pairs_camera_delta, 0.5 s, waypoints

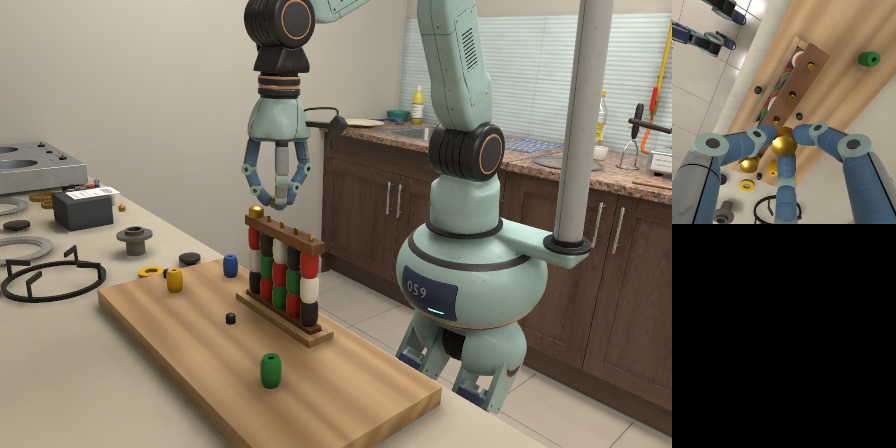R -86 -39 793, -4 95 32, -75 18 -64, 18, tips 0 -17 146, 15 9 146, -14 11 146. Base. Camera 450, 4 -95 -31

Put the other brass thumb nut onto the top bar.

position x=+51 y=+29 z=-39 rotation rx=-0.3 ry=+0.1 rz=-0.4 grip=-15 thumb thumb_x=+0 thumb_y=+10 thumb_z=-5 index index_x=-12 index_y=-7 index_z=-7 middle middle_x=+10 middle_y=-9 middle_z=-6
